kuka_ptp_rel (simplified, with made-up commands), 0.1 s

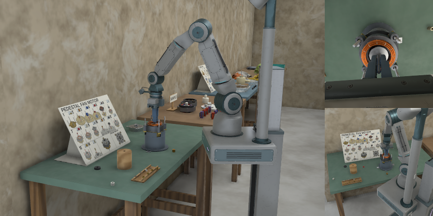R joints -19 19 -41 127 20 39 -13, 425 -114 978, 1 -1 -100, -40 -92 0, 8. Torso joints 549. Base. Camera 417 1822 1450, -2 -98 -21, -100 1 1

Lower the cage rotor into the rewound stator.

PTP_REL {A1 0.06, A2 0.09, A3 0.07, A4 -0.01, A5 0.09, A6 -0.05, A7 -0.07}
GRIP(31.6)
